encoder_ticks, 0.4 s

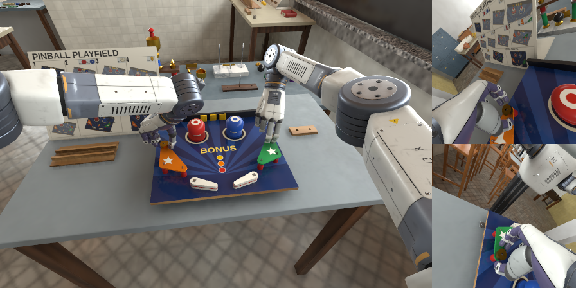R joints 91 17 -108 29 127 -116 -145, 609 -242 893, -2 2 -100, -94 35 3, 33, tips 15 23 124, 23 71 125, 6 70 125, -10 40 66, -21 39 60. L joints 101 13 -111 83 74 -96 128, 609 89 895, 0 0 -100, -51 -86 0, 33, tips 14 -23 125, 24 -71 125, 6 -71 125, -10 -40 66, -22 -39 60. Torso joints 617. Base. Head -7 44. Camera 132 -10 1333, 72 -9 -69, -12 -99 0
3088,2244,824,2378,3493,734,394,33,15,23,124,23,71,125,6,70,125,-10,40,66,-21,39,60,3203,2193,784,2993,2895,957,3509,33,14,-23,125,24,-71,125,6,-71,125,-10,-40,66,-22,-39,60,617,0,0,2048,1968,2546

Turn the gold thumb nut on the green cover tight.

3087,2243,824,2376,3491,733,394,24,15,27,124,23,67,125,6,67,125,-10,40,66,-22,39,60,3203,2192,785,2994,2895,957,3507,23,15,-28,125,24,-67,125,6,-66,125,-10,-40,66,-21,-39,60,617,0,0,2048,1966,2545
